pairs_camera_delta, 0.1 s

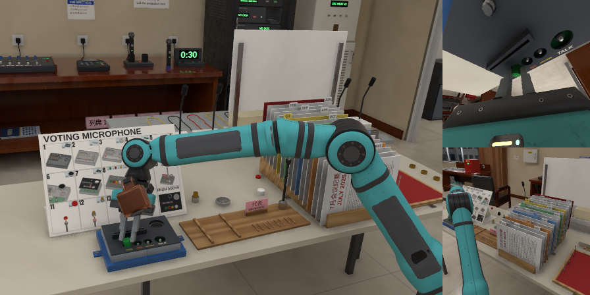R -251 240 1178, -14 99 -8, 99 14 -5, 19. Base. Camera 737, 7 -93 -37

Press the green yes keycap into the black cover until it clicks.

position x=+2 y=+2 z=+1 rotation rx=+0.1 ry=+0.1 rz=-0.1 grip=-9 | base forward=+0 left=+0 turn_left=+0.0
